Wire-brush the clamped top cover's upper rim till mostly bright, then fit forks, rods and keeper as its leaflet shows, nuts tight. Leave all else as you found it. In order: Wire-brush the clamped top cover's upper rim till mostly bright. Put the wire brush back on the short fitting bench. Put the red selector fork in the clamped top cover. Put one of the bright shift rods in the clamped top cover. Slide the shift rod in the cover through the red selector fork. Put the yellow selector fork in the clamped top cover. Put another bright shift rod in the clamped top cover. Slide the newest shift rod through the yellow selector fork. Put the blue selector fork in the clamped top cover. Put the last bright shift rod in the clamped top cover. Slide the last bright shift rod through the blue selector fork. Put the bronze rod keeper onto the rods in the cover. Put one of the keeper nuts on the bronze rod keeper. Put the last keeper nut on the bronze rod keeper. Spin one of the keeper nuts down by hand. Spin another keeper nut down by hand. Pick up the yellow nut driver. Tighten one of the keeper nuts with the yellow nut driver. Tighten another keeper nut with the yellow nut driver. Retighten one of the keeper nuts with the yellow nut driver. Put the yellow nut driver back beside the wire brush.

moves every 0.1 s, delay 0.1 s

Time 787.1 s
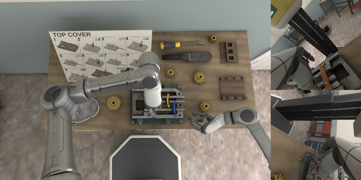C580 R566747262436562547442502419004t516536633i517565635m507547580r489543571e645706186 L516728278513599500489502599073t509509633i517389635m507453580r489456571e430684272

Rt500501500i500499500m500500501r499500500 L466493506491476510500
Rt500505499i501495499m500500499r500500499 L462499506490473511500
Rt498491503i498509503m500500502r500500502 L462500506490473511500
Rt499494502 L462500506490473510500
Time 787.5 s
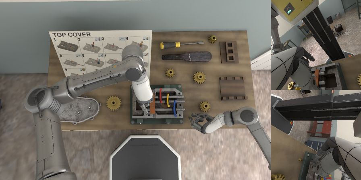C580 R566747262436562547442502419000t517541632i518560633m507547579r489543570e645706186 L504724280503600493462508592073t509509633i517389635m507453580r489456571e418680269

L462499507490473510500
L461499507489473510500
Ri500501500 L461500507489473510500e469489483
L462500506489473509500
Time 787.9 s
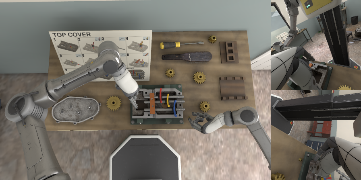C580 R566747262437562547442502419006t516535635i517566636m507547580r489543571e645706186 L486723283494597475424512564073t509509633i517389635m507453580r489456571e404678262

L461500506489474509500
L461500507489474509500
L461500507489473508500
L460500507489473508500
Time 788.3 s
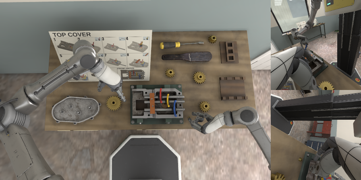C580 R565747262437562547442502419006t516534635i517566635m507547580r489543571e645706186 L470723285494590457405508529073t509509633i517389635m507453580r489456571e391673254

L460500506489473508500
L460500506489473507500
L460500506488473506500e479485478
L459500505488473506500
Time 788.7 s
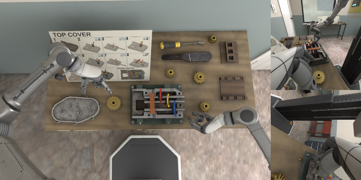C580 R565747262437562547442502419006t516534635i517566635m507547580r489543571e645706186 L454723288505582443401498489073t509509633i517389635m507453580r489456571e381669244

L459500505488473506500
L459500505489473505500
L459500505489472505500
L459500504489472504500
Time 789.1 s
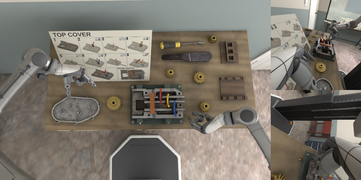C580 R565747262437562547442502419006t516534635i517566635m507547580r489543571e645706186 L440723290521573435411487457073t509509633i517389635m507453580r489456571e373662234

L458500504489472503500
L458500504489472502500
L457500503489472502500e489482479
L458499503490471501500
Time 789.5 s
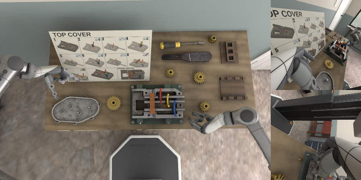C580 R565747262437562547442502419006t516534635i517566635m507547580r489543571e645706186 L421723293547563438439472426073t509509633i517389635m507453580r489456571e367657225

R501500499 L459499504490471501500
R501504499 L461499512490472500500
R500508499 L465499523491473499500
R500510500 L476500537493477499500
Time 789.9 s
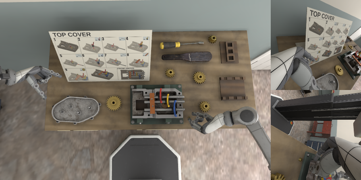C580 R565748262437562547442502419006t516534635i517566635m507547580r489543571e645706186 L405723296569555453474459413073t509509633i517389635m507453580r489456571e364651217

R501510500 L487500546495482499500
R501510500 L495500543497487500500
R501508499 L498499531498491500500
R501505498 L500498516500495501500
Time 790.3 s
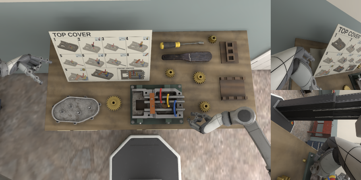C580 R565752263437562546442502419006t516534635i517566635m507547580r489543571e643708186 L397723314581550470497451413073t509509633i517389635m507453580r489456571e367655225

hold
hold
L501499499500500500500
hold
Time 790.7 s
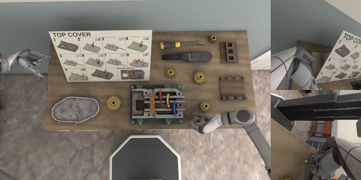C580 R565754262437562547442502419006t516534635i517566635m507547580r489543571e643708185 L397723318582550473502451413073t509509633i517389635m507453580r489456571e368656227

hold
hold
hold
R501499499 L501499498e501497503
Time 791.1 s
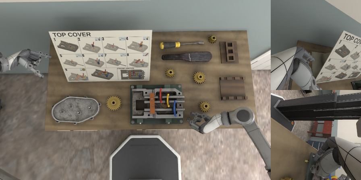C580 R565754262437562546442502419006t516534635i517566635m507547580r489543571e643708185 L397723318582550473501451413073t509509633i517389635m507453580r489456571e368656227

R502499499 L502499498
L502498499
hold
hold
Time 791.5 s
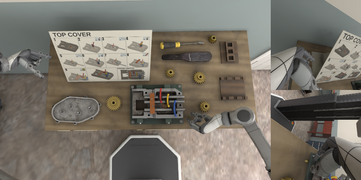C580 R566754262437562546442502419006t516534635i517566635m507547580r489543571e643708185 L398723318582550473501451413073t509509633i517389635m507453580r489456571e368655228

hold
R501505500500499500500
R501511500
R501512500
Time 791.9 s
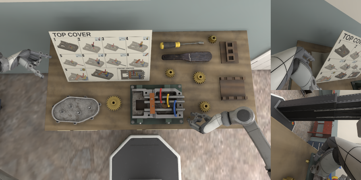C580 R566755262436562546443502418006t516534635i517566635m507547580r489543571e643708186 L397723318582550473501451413073t509509633i517389635m507453580r489456571e368655228

R501509500
R501506499
R501505499
R500503499
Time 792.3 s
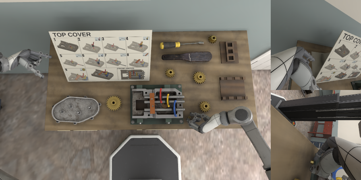C580 R566759263436562546443502418006t516534635i517566635m507547580r489543571e642709186 L398723318582550473501451413073t509509633i517389635m507453580r489456571e368655228

hold
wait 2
Rt501505500i500498500
Rt501506500i500496500
Rt501506500
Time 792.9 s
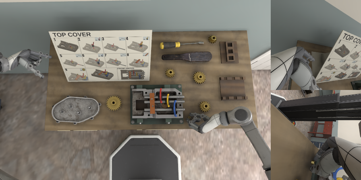C580 R566759262436562546443502418003t516537635i517566635m507547580r489543571e641709186 L398723318582550473501451413073t509509633i517389635m507453580r489456571e368655228

Rt501505500i501495500
R501501500t501505500i501494500
Rt500503499i500496499
Rt500504498i501495498m500500497r500500498
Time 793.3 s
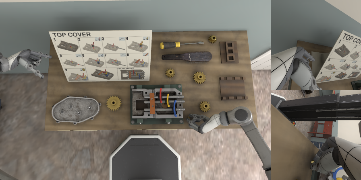C580 R566759262436562546443501418000t517541635i517564637m507547580r489543571e641709186 L398723318582550473501451413073t509509633i517389635m507453580r489456571e368655228

Rt501508498i502491498r500500497
Rm500500496r500500497
Rm500500497r500500497
hold
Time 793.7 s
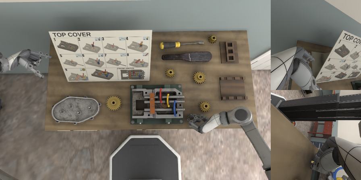C580 R566759263436562546443502418000t517541635i517563637m507547576r489543568e641709186 L397723318582550473501451413073t509509633i517389635m507453580r489456571e368655228

Rt501507498i501492497m500500498r500501498
hold
R501498499
R501493499
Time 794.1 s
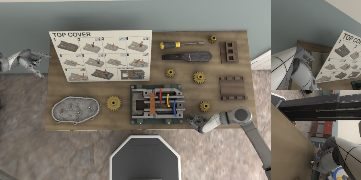C580 R566759263436562546443502418000t517541635i517563636m507547574r489544566e641709186 L397723318582550473501451413073t509509633i517389635m507453580r489456571e368655228

R499484498
R497475494500501500500e505496495
R491468485500504500500e506494486
R482465475500507501500
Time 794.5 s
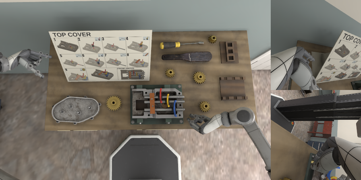C580 R565752261437562547442502419000t517541635i517563636m507547574r489544566e643708185 L398723318582550473501451413073t509509633i517389635m507453580r489456571e368655227

R473463471500510501500
R465464475500512501500
R459466485500514501500
R454470495500516501500e483518502
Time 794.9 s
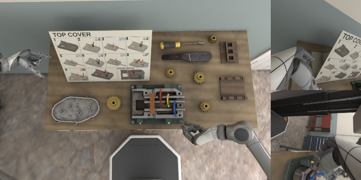C580 R553737251445562556430502429000t517541635i517563636m507547574r489544566e645705175 L397722318582550473501451413073t509509633i517389635m507453580r489456571e368655227

R451476506501517501500
R450482516501517501500
R454489526500516501500
R458497533500515501500
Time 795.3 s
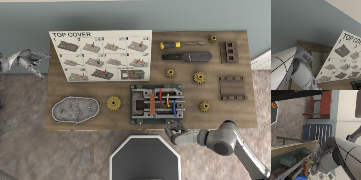C580 R533728256461562568415503448000t517541635i517563636m507547574r489545566e635715180 L397723318582550473501451413073t509509633i517389635m507453580r489456571e368655228

R465505537500512501500
R473511537500509501500
R483516529500506500500
R491519516500504500500
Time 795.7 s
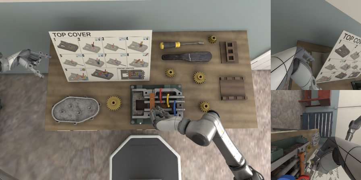C580 R520731272472562573407502463000t517541635i517563636m507547574r489545566e616727192 L397723318582550473501451413073t509509633i517389635m507453580r489456571e368655227

R497515505
R500508500
R501502499
hold
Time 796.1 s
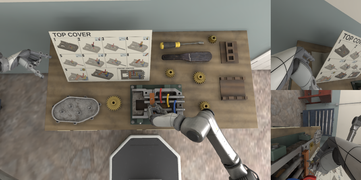C580 R519736274473562574406502465000t517541635i517563636m507547574r489544566e612729192 L397722318582550473501451413073t509509633i517389635m507453580r489456571e368655227

hold
hold
hold
R502501499
R502502499499500501500
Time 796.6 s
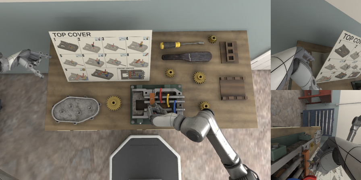C580 R519736274473562574406502465000t517541635i517563636m507547574r489545566e612729192 L397723318582550473501451413073t509509633i517389635m507453580r489456571e368655227

R502503499
R501503499
R501504499
R501504499
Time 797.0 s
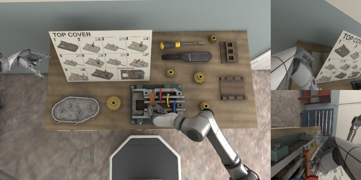C580 R519737274473562573406501465000t517541635i517563636m507547574r489544566e612729191 L397723318582550473501451413073t509509633i517389635m507453580r489456571e368655227

hold
hold
hold
Rt501505498i501494498
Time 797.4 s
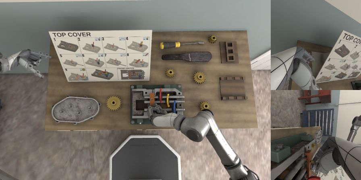C580 R519739274473562573406501465000t517541635i517563636m507547574r489545566e612729191 L397723318582550473501451413073t509509633i517389635m507453580r489456571e368655227

Rt500502500i500498500
Rt500499500i500501500
hold
Rt500499500
Rt500499500i500501500
Rt499497500i499503500
Rt499493499i499506499m500500502r500500502
Rt499495499i499504499r500499504
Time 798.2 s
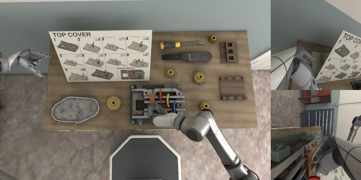C580 R519739274473562573406501465002t516538635i517566636m507547574r489544566e612729191 L397723318582550473501451413073t509509633i517389635m507453580r489456571e368655227

Ri500501499m500500502r500499504
R501499499i500498500m500500502r500499503
R501494499m500500502r500500502
R501488499t500501500m500500502
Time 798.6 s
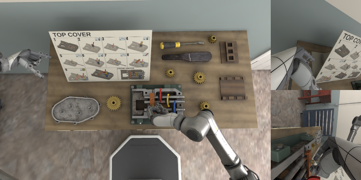C580 R519739274473562573406501465007t516534634i516568635m507547577r489543570e612729191 L397723318582550473501451413073t509509633i517389635m507453580r489456571e368655227

R501486499m500500502
R501487499m500500502
R501492499
hold
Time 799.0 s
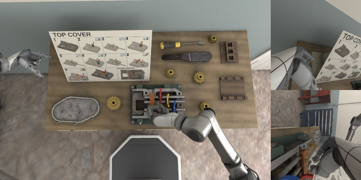C580 R519733274473562573406501465006t516535634i517567636m507547579r489544571e612729193 L397723318582550473501451413073t509509633i517389635m507453580r489456571e368655227

hold
hold
R501490499
R501479499
R505473501
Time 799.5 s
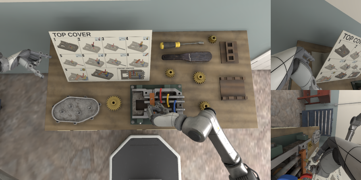C580 R519732274473562573406501465006t516535634i517567636m507547580r489544571e612729194 L397723318582550473501451413073t509509633i517389635m507453580r489456571e368655227

R512473505e509494521
R524478511
R535482516
R540485518
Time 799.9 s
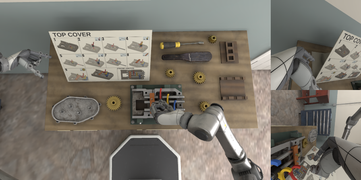C580 R522722276473562573406501465006t516535634i517567636m507547580r489544571e615727201 L397723318582550473501451413073t509509633i517389635m507453580r489456571e368655227

R539485517
R531488514
R522492510
R512496505
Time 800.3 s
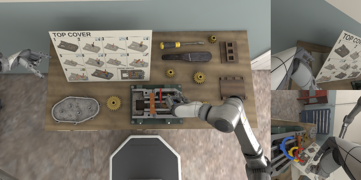C580 R539716284472562573406500465006t516535634i517567636m507547580r489544571e626721203 L398723318582550473501451413073t509509633i517389635m507453580r489456571e368655227

hold
hold
hold
B503503500
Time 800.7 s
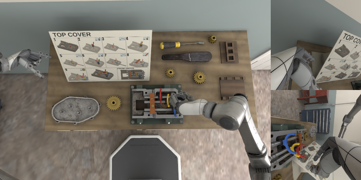C580 R542715285473562573406501465006t516535634i517567636m507547580r489544571e627720204 L397723318582550473501451413073t509509633i517389635m507453580r489456571e368655227

B510513500
B519525500
B525533499
B525532499
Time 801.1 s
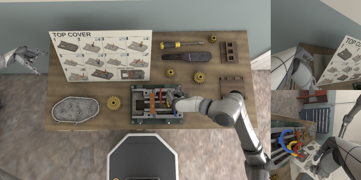C580 R538715288473562574406500465006t516535634i517567636m507547580r489544571e622720207 L394721321582550473502451413073t509509633i517389635m507453580r489456571e363655231

B518524500
B508511500
hold
hold
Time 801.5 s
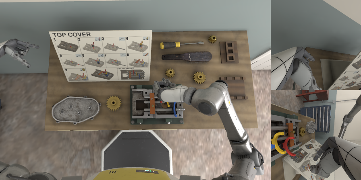C580 R525715298474563573406501465006t516535634i517567636m507547580r489544571e613719214 L381724331583549473501450413073t509509633i517389635m507453580r489456571e352654238

hold
hold
hold
hold
